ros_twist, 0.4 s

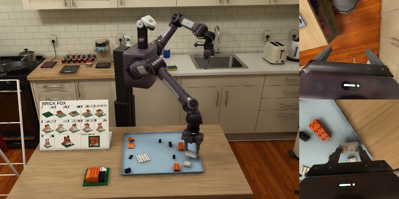R 513 -518 58, 0 0 -100, 98 -22 0, 56. L 499 117 354, 0 0 -100, 0 100 0, 110. Base. Camera 674 -1755 993, -28 85 -44, 95 30 -2

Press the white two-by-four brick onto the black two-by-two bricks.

right_twist: {linear: {x: -0.118, y: -0.086, z: 0.089}, angular: {x: 0.00, y: -0.01, z: -0.33}}
right_gripper: {position: 0.046}
left_twist: {linear: {x: -0.001, y: 0.000, z: 0.000}, angular: {x: 0.00, y: 0.00, z: 0.00}}
left_gripper: {position: 0.110}
cmd_vel: {linear: {x: 0.000, y: 0.000}, angular: {z: 0.000}}
